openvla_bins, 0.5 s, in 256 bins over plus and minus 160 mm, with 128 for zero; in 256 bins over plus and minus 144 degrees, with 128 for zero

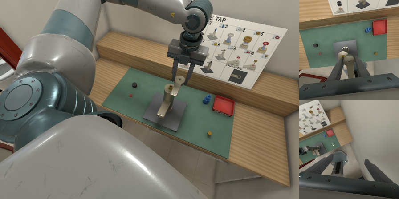R 416 -112 2, 13 61 78, 54 62 -57, 128. L 130 -85 594, 0 56 83, 92 33 -23, 45. Base. Head 44 56. Camera 715, 0 -56 -83

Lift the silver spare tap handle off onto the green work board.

129 129 128 128 128 128 255 189 182 170 128 128 128 74 128 128 128 128 128
